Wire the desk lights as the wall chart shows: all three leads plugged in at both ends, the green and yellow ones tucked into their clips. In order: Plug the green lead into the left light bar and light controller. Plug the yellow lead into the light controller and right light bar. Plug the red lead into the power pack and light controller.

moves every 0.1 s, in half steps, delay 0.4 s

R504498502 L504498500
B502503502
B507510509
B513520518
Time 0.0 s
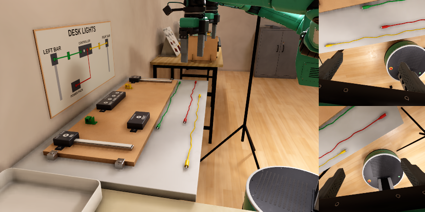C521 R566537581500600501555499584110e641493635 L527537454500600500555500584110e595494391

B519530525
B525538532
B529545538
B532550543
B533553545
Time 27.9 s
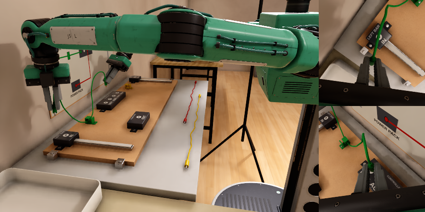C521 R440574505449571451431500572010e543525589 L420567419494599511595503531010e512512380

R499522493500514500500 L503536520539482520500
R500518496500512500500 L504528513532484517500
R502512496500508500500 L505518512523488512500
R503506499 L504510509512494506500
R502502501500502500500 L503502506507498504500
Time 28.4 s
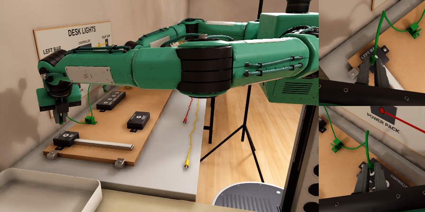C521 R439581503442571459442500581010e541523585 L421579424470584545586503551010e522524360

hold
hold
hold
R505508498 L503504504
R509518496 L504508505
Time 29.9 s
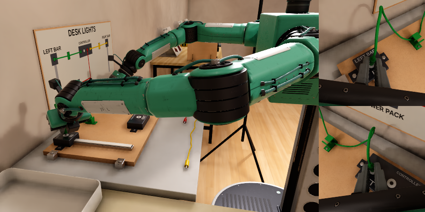C521 R440590500439570463448500585010e540526582 L421588427457570557580500560010e526533354

R504526502 L504526502
R504526502
L502520501
hold
hold
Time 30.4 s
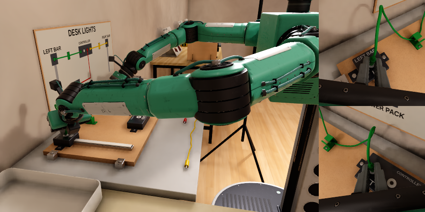C521 R440591500438569463448499585010e540527582 L421589427457569557580500560010e526534354

R504506502 L502506501
R504496500 L502496501
R504494500 L504494502
hold
hold
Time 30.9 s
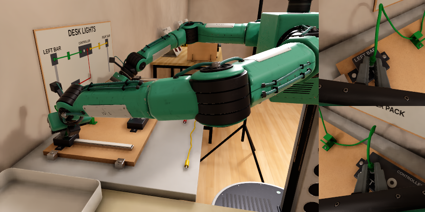C521 R440592500438569462448500585010e540527582 L421590427457569558580500560010e526535354

hold
L504492502
hold
L504490502
hold
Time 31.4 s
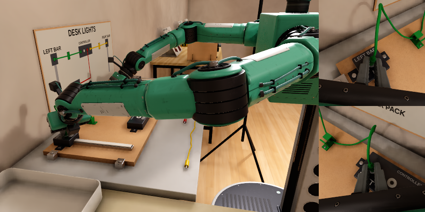C521 R440592500440571463448500585010e540527582 L421590427458571557580500560010e526534354

hold
R504498502 L504496502
R504504502 L504500502
R504508502 L504504502
R504510502 L504506502
R504512502 L504508502
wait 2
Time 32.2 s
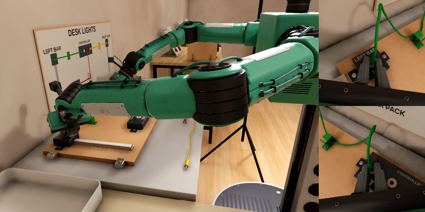C521 R440592500439570463448499585010e540527582 L421590427458571557580500560010e526534354

R504504500500500500516 L504502502498500499515
R506496501 L504494500
R519482507500500500500 L512480490500500500500
R531464518 L524462476e518480478
R550452526503500499500 L539444464497500501500
R562448528507498495500e524454537 L552442460491504500500
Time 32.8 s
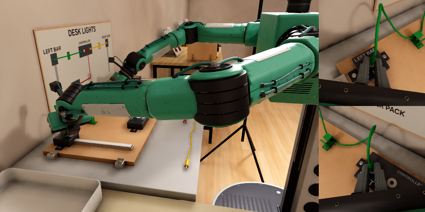C521 R440592500438569463448499585011e540527582 L421590427457570557580500560010e526534354

R573458529514492489500e524450533 L561458469482508495500
R583466532522488484500e528446533 L571466476472512492500
R593470534527486478500e527442525 L583468480466514491500
R601472535531486475500e524440515 L591470482462516491500
R606478535534484473500e520446508 L595476482458518490500
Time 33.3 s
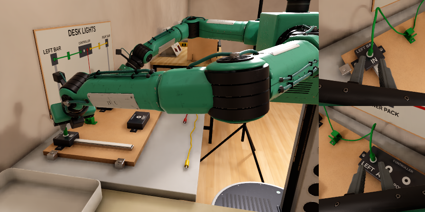C521 R449583505440571464447498585026e545519591 L428581420458572555581502559025e533528346

R608486536537482472500e518452505 L595486482456520489500
R609502538538482470500e513458498 L595500482454520489500
R609512538540482471500e507464490 L596512480452520489500
R609518538541482469500e501468485 L599520479450522488500
R608520540541482469500e497472480 L597520478450522488500
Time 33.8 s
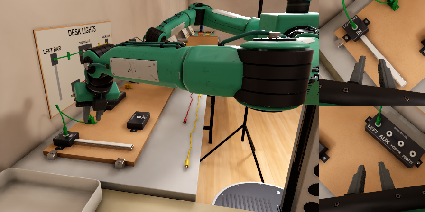C521 R474575514458588479436488576026e553503598 L451573414469589535588513545025e542520339

R608520540541480469500e494476477 L594520479450520488500
R608520540542480468500e490480472 L594520479450520488500
R606518539542482468500e484482465 L596520480450522488500
R606516539541482469500e484482465 L594518479450522488500
R605518541541482469500 L594518479450520488500
